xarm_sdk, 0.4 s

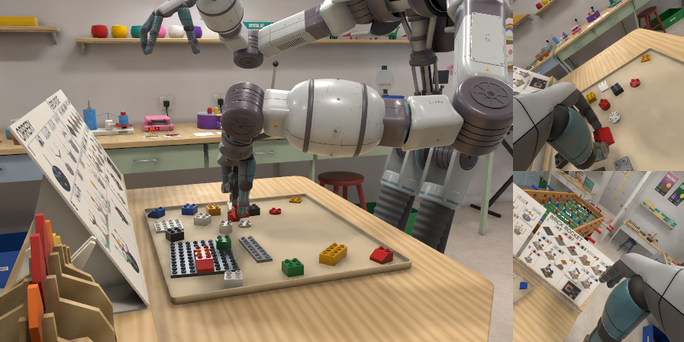R 650 -300 427, 0 0 -100, 100 0 0, 119, tips 21 -14 152, 30 130 154, 6 130 155. L 654 181 77, 0 -1 -100, 10 99 -1, 12, tips 22 -36 152, 24 -82 154, 9 -56 79. Camera 1064 1140 390, -42 -88 -22, -90 43 -1
right.set_servo_cartesian([650.2, -300.3, 427.3, 180.0, 0.2, 90.1])
right.set_gripper_position(850)
right.move_thumb(21.3, -13.6, 151.9)
right.move_index(29.9, 129.6, 153.6)
right.move_middle(5.7, 130.3, 154.5)
left.set_servo_cartesian([654.2, 180.7, 77.3, -179.5, -0.2, 174.3])
left.set_gripper_position(88)
left.move_thumb(22.2, -36.2, 152.4)
left.move_index(23.7, -81.8, 154.1)
left.move_middle(8.9, -55.9, 78.8)

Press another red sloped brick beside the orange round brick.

right.set_servo_cartesian([650.3, -300.4, 427.3, 180.0, 0.2, 90.1])
right.move_thumb(21.2, -13.5, 151.9)
right.move_index(30.0, 129.5, 153.6)
right.move_middle(5.7, 130.2, 154.5)
left.set_servo_cartesian([715.5, 259.7, 80.5, -180.3, 0.0, 171.1])
left.set_gripper_position(0)
left.move_thumb(25.4, -58.2, 145.4)
left.move_index(26.8, -60.2, 147.5)
left.move_middle(8.9, -56.2, 78.8)
